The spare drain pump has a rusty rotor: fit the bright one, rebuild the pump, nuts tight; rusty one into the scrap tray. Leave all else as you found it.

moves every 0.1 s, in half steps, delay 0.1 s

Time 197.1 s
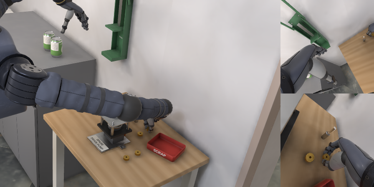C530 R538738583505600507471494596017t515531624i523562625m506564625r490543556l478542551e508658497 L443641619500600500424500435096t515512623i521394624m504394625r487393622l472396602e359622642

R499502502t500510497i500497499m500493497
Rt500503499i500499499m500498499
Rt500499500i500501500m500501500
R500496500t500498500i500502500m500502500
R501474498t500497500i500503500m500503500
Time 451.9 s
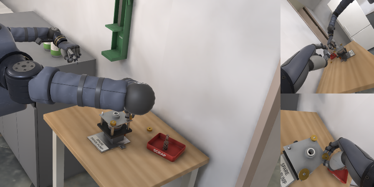C530 R513708559500600500545500590017t514531624i523564625m506563625r490542556l478542551e514628464 L441692630543577454448564557000t532422595i529391621m506460564r490462559l478463555e340666633

R501498503498602499500e506522569
R501498503498606499500
R502498504498606499500e497522593
R503498502498606499500
R502498501498608499500e486526587
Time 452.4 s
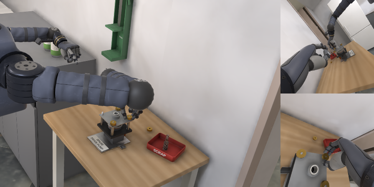C530 R512708560500600501600500509017t513531624i523563625m506563625r490542556l478542551e514637487 L440692630543577454448564557000t532422595i529391621m506460564r490462559l478463555e340667633

R502498501497608501500t505519493r500501500
R502500501497606501500e479504580
R503500499497606501500e478474577
R503498499497600501500e478456567
R503498499499564502500
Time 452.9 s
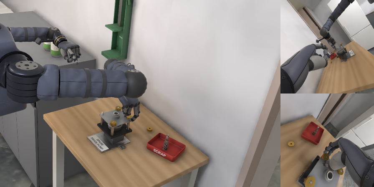C530 R512708560501600501563500422017t513531624i523563625m506562625r490543556l478542551e508635507 L440692630543577454448564557000t532422595i529391621m506460564r490462559l478463555e340666633

R503498499499524502500
hold
R501498498
R501498498499498502500t505515496i499493498m500494497
R501498498499490502500t501505499i500498499m500498499
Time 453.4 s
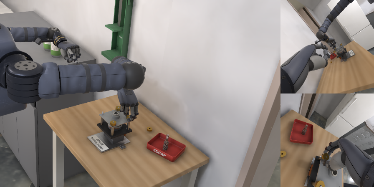C530 R512708560501600501547500412017t513531624i523563625m506563625r490543556l478542551e507634508 L440692630543577454448564557000t532422595i529391621m506460564r490462559l478463555e340666633

R501500498499474502500t500499500i500501500m500501500e503484495
R503500499499442502500t499498500i500502500m500502500
R501500498499412502500t500497500i500503500m500504500
R499500497499398502500e517470451
R499500497500396500500i500501500
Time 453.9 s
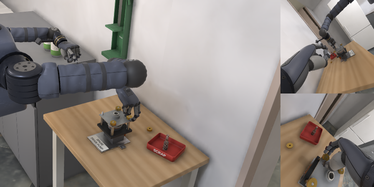C530 R513708560500600501579500439023t513528624i523566625m506566625r490543556l478542551e509630504 L440692630543577453448564557000t532422595i529391621m506460564r490462559l478463555e340667633

R498500499500396500500e516470431
R498500499500398500500t499500499
R498498499500398500500t500499500r500499502l500499501e511478413
R499500497500396500500i500501500m500501500r500498504l501498505e508494408
R499500497500396500500t501499500r500499503l500499503
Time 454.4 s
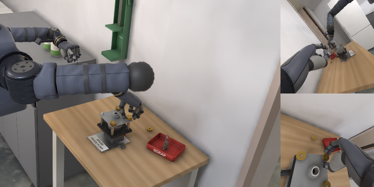C530 R513708560500600500595500532026t513526624i523567625m506567625r490543556l478542551e513622485 L440692630543577453448564557000t532422595i529391621m506460564r490462559l478463555e340666633

R501500498502400501500t501500500r500499506l501498504
R503500499502410501500l501498503
R502500501502420501500r500499505
R501500503502430501500i500501500r500500502l500500502e491442520
R502498501502450501500r500500502
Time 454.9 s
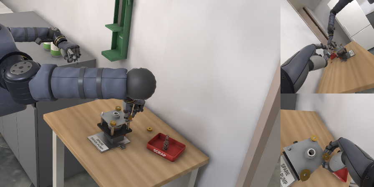C530 R512709560500600499534501594027t514526624i523568625m506568625r490540564l479538557e513618469 L441692630543577454448564557000t532422595i529391621m506460564r490462559l478463555e340666633

R504496501501468498500l500500501e490456532
R504498501501474498500l500500501e498492511
R502500501500472500500
R500500500500472500500
R499502497500472500500
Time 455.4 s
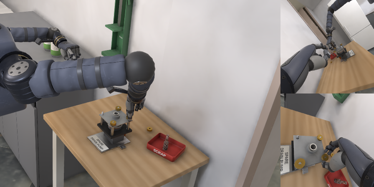C530 R513708560500600500496500600028t514526624i524569625m506568625r490540566l478539559e513615471 L440692630543577454448564557000t532422595i529391621m506460564r490462559l478463555e340666633

R501500498500472500500e507562468
R500500500500460500500e506574477
R500500500500442500500e505582489
R500500500500428500500e500584510
R503500499501416498500
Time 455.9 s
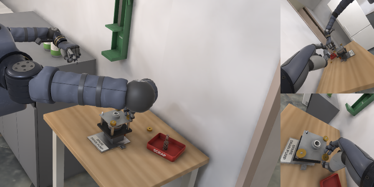C530 R512708560500600499463501593028t514526624i524569625m506568625r490540566l478539559e514630466 L440692630543577454448564557000t532422595i529391621m506460564r490462559l478463555e340667633

R500500500501404498500
R498500503500396500500
R498500503500394500500e494512603
R499500502498394499500
R500498500498394499500e481492606
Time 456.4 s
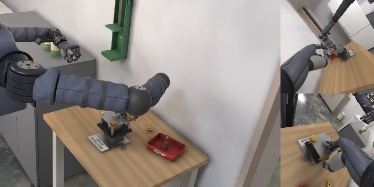C530 R512709560500600501402499519028t514526624i524569625m506568625r490540566l478539559e513642490 L440692630543577454447564557000t532422595i529391621m506460564r490462559l478463555e340667633

R500496500499396497500
R501498498499396497500t501500501e475484582
R503498499498394496500
R502498501498394496500
R502498501499394497500e485480536
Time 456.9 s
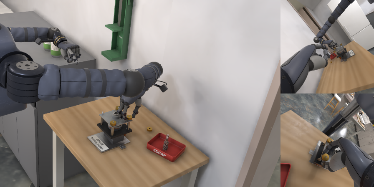C530 R512708560499600501430500429028t515525625i524569625m506568625r490540566l478539559e506639510 L440692630543577454448564557000t532422595i529391621m506460564r490462559l478463555e340666633

R503498499499398497500
R503498499499432497500
R500498500499472497500
hold
hold
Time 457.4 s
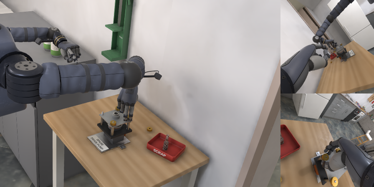C530 R512708560500600500484500401028t515526625i524569625m506568625r490540566l478539559e505636513 L440692630543577454448564557000t532422595i529391621m506460564r490462559l478463555e340666633

R502502501500504500500t500504500i500499501m500499501
R500502500500506500500t500506500i500496501m500496501
R500500500500510500500
R501498498500520500500t500501500i500494500m500494500
R499500497500552500500t500506498i500497499m500498499
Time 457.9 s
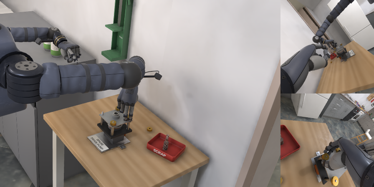C530 R513708560500600500477500403021t515529625i524565626m506565626r490540566l478539559e505637513 L440692630543577454448564557000t532422595i529391621m506460564r490462559l478463555e340666633

R501500498500586500500t501513496i499495498m500496498r500500497l501501498
R501500498502602501500t503519494i499494497m500495496
R501500498502604501500t504520493i499492497m500493496r500500497l501501497e519514452
R499498497500604500500t504521493i499491497m500491496r500500497
R498498499500606500500r500500497l500500498e525506422
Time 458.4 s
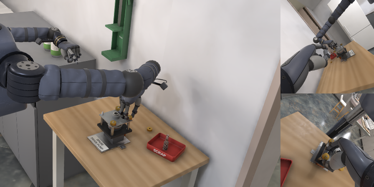C530 R513709560500600500413500451018t514532624i524564625m506565625r490540563l479540556e509642503 L441692630543577454448564557000t532422595i529391621m506460564r490462559l478463555e340666633

R498498499502606501500i498491497r500500497l500500498
R498498499502604501500r500500497l500500498e520498397
R498498499503604499500
R497498501503604499500r500501497l500501498e508488394
R499498502503604499500t503517495i499492498m499492498l500501498
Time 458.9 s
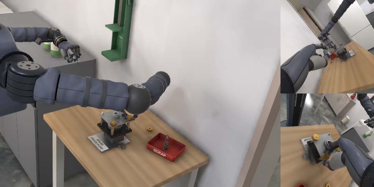C530 R513709560501600499412501547018t515531624i524564625m506564625r490540559l479540553e514641477 L441692630543577454448564557000t532422595i529391621m506460564r490462559l478463555e340666633

R499498502502602501500t503514496i499494498m500494498
R499496502502586501500r499501499l500501499e498464443
R499498502502570501500l500501499
R501498503500564500500r499501499e500456483
R499498502500560500500r500501499
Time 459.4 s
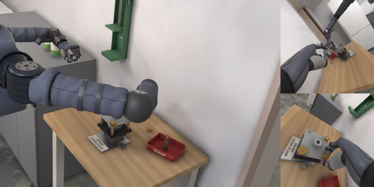C530 R513709560500600499474501596018t516531624i524564625m507564625r490542556l478542551e514632463 L441692630543577454448564557000t532422595i529391621m506460564r490462559l478463555e340666633

R499498502502554501500e499456504
R498498503502552501500t502517494i499492498m499493497
R498498503500552500500t502519494m499492497r500501500
R499498502500558500500t503521493i498491498m499491497
R501498503500568500500t503522493
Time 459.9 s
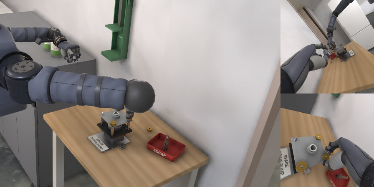C530 R512709560500600500519500598018t515531624i524563625m506564625r490543556l478542551e514627463 L441692630543577454448564557000t532422595i529391621m506460564r490462559l478463555e340666633

R502498504500578500500m500490496
R503498502500588500500i499491497e504522547
R503498502500600500500
R503498502498606499500
R503498502498608499500e497522595
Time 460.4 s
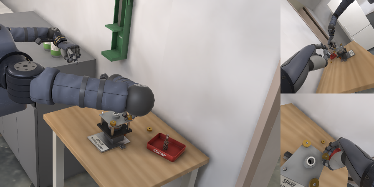C530 R512709560499600501581500558017t515531624i524563625m506564625r490543556l478542551e514634471 L440692630543577454448564557000t532422595i529391621m506460564r490462559l478463555e340666633

R504498501498608499500t504520493i498493498m500491497
R504498501498606499500
R503498499497606501500m499492497e482526582
R501500498497608501500e480498581
R501500498497608501500t503519494e479468580
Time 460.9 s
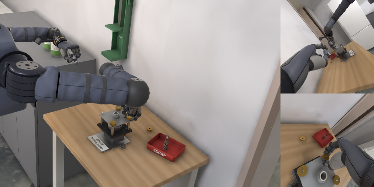C530 R512709560500600501589500455017t515531624i523563625m506564625r490543556l478542551e511640499 L440692630543577454448564557000t532422595i529391621m506460564r490462559l478463555e340666633

R501498498496604502500e477454572
R501498498498572503500e483468549
R501498498499530502500
hold
R499498497
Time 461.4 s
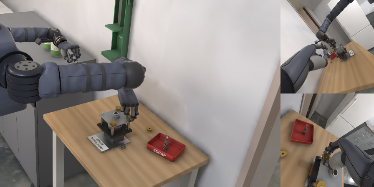C530 R513709560501600501547500412017t515532624i523563625m505564625r490543556l478542551e507634509 L440692630543577453448564557000t532422595i529391621m506460564r490462559l478463555e340666633

Rt502516495i500494498m501493497
R499498497499492502500t501507498i500498499m500497499
R499500497499478502500t500499500i500501500m500501500
R499500497499448502500t500498500i499502500m499502500
R499500497499418502500t500497500i499503500m500503500e513472467
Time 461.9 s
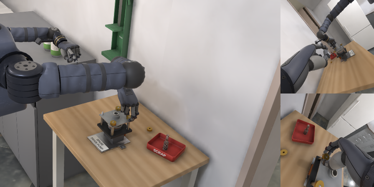C530 R513709560501600501554500416019t516530625i523564625m505565625r490543556l478542551e508633508 L440692630543577454448564557000t532422595i529391621m506460564r490462559l478463555e340666633

R499500497497400501500t499497500i500504500m500504500
R498500496498396499500i500502500m500502500
R499500497500396500500e517472434
R500498500500398500500t500498500r500500503l500499501
R500500500500398500500i501501500m501500500r500500504l501497503e513478414
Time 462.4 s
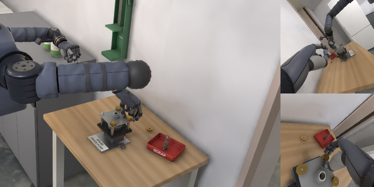C530 R513709560500600500599500490027t515526625i523567625m505568625r490543556l478542551e512625494 L440692630543577453448564557000t532422595i529391621m506460564r490462559l478463555e340666633

R498502499502396501500
R501500498502396501500r500498504l501499504e505504401
R501498498500398500500r500499502l500500503
R501498498500408500500r500500502l500499503
R502500501502418501500r500500502l500500502e494462481
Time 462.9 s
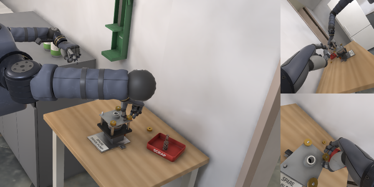C530 R512709560500600499557500582029t515525625i524568625m506568625r490542562l479539556e514621469 L441692630543577454448564557000t532422595i529391621m506460564r490462559l478463555e340666633

R502500501502428501500
R503498502502446501500r500500502l501500502
R503496502502464501500r500500502e489452536
R504498501501474498500r500499501l500500502e496482517
R503500502501476498500r500499501
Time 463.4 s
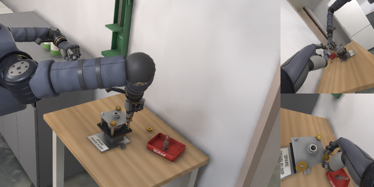C530 R512709560500600500509500600029t515525625i524568625m506568625r490542564l479538559e512610474 L440692630543577454448564557000t532422595i529391621m506460564r490462559l478463555e340666633

R502500501500474500500
R499500497500472500500r500499501
R499500497500472500500e508564464
R500500500500464500500
R500500500498446499500e506582485
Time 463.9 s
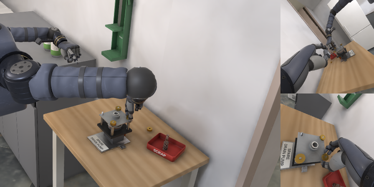C530 R513709560500600500485500599029t515525625i524568625m506568625r490540566l478539560e514621468 L441692630543577454448564557000t532422595i529391621m506460564r490462559l478463555e340666633

R500500500500432500500e502588501
R501502498500420500500
R502500501500406500500
R501498503500398500500
R496500502500396500500
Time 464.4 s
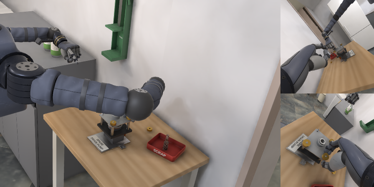C530 R513709560500600500420500560029t515525625i524568625m506568625r490540566l478539560e514640478 L441692630543577454448563557000t532422595i529391621m506460564r490462559l478463555e340666633

R497500501500394500500e487508600
R500500500499394497500
R500500500499396497500e478486599
R500500500498396496500
R502498501498394496500
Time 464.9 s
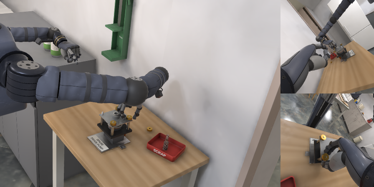C530 R512709560499600501406500467028t515525625i524568625m506568625r490540566l478539560e509640503 L441692630543577454448564557000t532422595i529391621m506460564r490462559l478463555e340666633

R503498499498394496500e478484560
R503498499499394497500
R501498498499394497500
R503498499499420497500
R503500499499462497500
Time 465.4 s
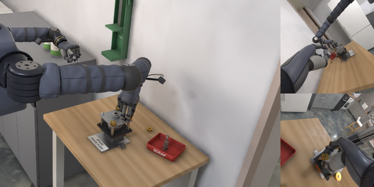C530 R512708560500600501474500403029t515525625i524568625m506568625r490540566l478539560e505637512 L440692630543577453448564557000t532422595i529391621m506460564r490462559l478463555e340666633

hold
hold
hold
R499500502500502500500t500506500i500496500m500495500
R497500501500504500500
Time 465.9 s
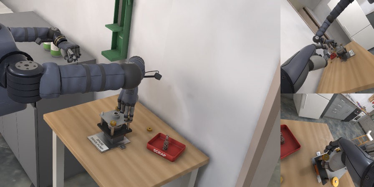C530 R513709560500600500483501401029t515525625i524568625m506568625r490540566l478539560e505636512 L441692630543577454448564557000t532422595i529391621m506460564r490462559l478463555e340666633

R498500499500510500500t499506500i500495500m500495500
R501500498500520500500t499501499i499500500m500499499
R501500498500554500500t500509497i499497499m500496498r500500499l501500499
R500500500500586500500t502517495i499494498m500492497r500500497l501500497
R500500500499602502500t503521493i499491497m500489496
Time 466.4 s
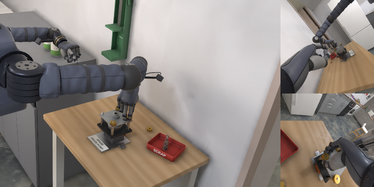C530 R513709560501600500462501407020t515530624i523565625m506565625r490540566l479539560e506638512 L440692630543577454448564557000t532422595i529391621m506460564r490462559l478463555e340666633

R500500500502604501500r500500497l501500497e517514454
R499500497502604501500i499490497m499489495r500500497l501500497
R499500497500604500500e525508422
R498500499500604500500r500500497l500500498
R498498499500604500500r500500497l500500498e520498397
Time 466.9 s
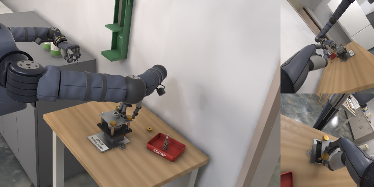C530 R513709560500600500401500489017t515532624i524563625m506563625r490540561l480539555e512643493 L441692630543577454448564557000t532422595i529391621m506460564r490462559l478463555e340666633

R498498499502604501500
R500498500503604499500e508492396
R500498500501604498500t503520493m500491497r499501498l500501499
R499498502500602500500e500470420
R499498502502586501500
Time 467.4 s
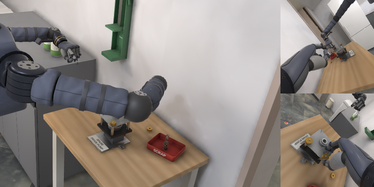C530 R513709560501600499436501577016t515532624i525563625m506563625r490540558l479540552e514639468 L440692630543577454448564557000t532422595i529391621m506460564r490462559l478463555e340666633

R499498502502570501500r500501499l500501499e498462464
R499498502502564501500
R499498502501560498500e500458493 Le500498500
R499498502500556500500t504520493r500502499l500501499e500460500
R498498503502552501500
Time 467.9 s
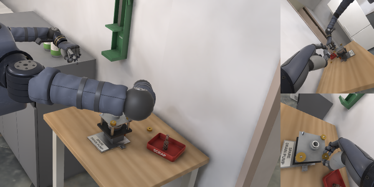C530 R513709559501600500495500600016t515532624i525563625m506563625r490541556l478541551e514629463 L440692630543577454448564557000t532422595i529391621m506460564r490462559l478463555e340666633

R498498503502552501500
R499500502499560502500
R499500502499570502500
R501498503500578500500e503524524
R501498503498590499500
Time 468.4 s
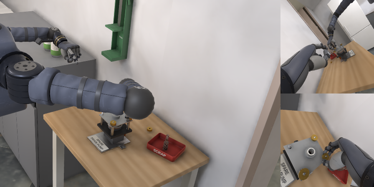C530 R513709560499600500543500590016t515531624i524563625m506562625r490543556l478542551e514632463 L441692630543577454448563557000t532422595i529391621m506460564r490462559l478463555e340666633

R501500503498600499500e505522574
R502498504500606500500
R502498504500608500500
R502498504498606499500e491522598
R503498502498606499500
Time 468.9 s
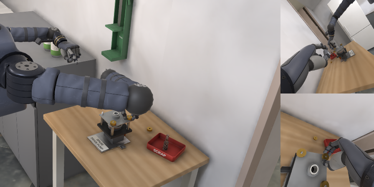C530 R512709560499600501599500511016t515531624i524562625m506562625r490543556l478542551e514639485 L440692630543577454448564557000t532422595i529391621m506460564r490462559l478463555e340666633

R503498502497608501500e481526584
R502500501497608501500e479500583
R502500501497606501500e480466578
R502498501497602501500t506520493i497491497e478456570
R502498501499568502500e485468543
